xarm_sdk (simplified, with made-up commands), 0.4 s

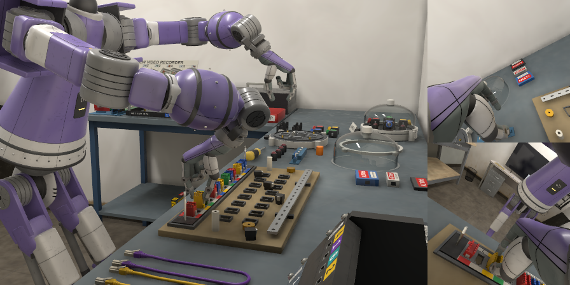R 434 -144 54, -3 1 -100, -100 5 3, 7, tips 16 31 124, 16 60 125, 6 45 63, -10 43 56. L 516 319 219, 0 0 -100, -97 -25 0, 19, tips 15 -23 125, 15 -70 125, 6 -43 74, -10 -40 66. Base. Camera 797 -1075 384, -32 92 -21, 94 33 0
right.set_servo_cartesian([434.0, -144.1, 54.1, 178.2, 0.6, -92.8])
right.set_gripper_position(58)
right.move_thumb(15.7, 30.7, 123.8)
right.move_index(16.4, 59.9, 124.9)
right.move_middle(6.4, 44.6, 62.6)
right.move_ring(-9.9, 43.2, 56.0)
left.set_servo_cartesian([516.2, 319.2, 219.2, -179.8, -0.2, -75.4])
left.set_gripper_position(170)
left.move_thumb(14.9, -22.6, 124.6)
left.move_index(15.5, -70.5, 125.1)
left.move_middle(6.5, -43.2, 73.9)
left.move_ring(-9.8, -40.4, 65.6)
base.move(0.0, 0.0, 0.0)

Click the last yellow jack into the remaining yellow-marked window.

right.set_servo_cartesian([434.1, -144.1, 35.0, 178.2, 0.6, -92.8])
right.set_gripper_position(0)
right.move_thumb(20.2, 63.7, 108.8)
right.move_index(21.7, 28.6, 108.8)
right.move_middle(6.4, 44.6, 62.5)
right.move_ring(-9.9, 43.3, 56.1)
left.set_servo_cartesian([516.2, 319.2, 219.1, -179.8, -0.2, -75.5])
left.set_gripper_position(169)
left.move_thumb(15.1, -22.9, 124.2)
left.move_index(15.4, -70.3, 125.0)
left.move_middle(6.4, -43.9, 73.4)
left.move_ring(-9.9, -41.1, 64.9)
base.move(0.1, 0.1, 0.0)
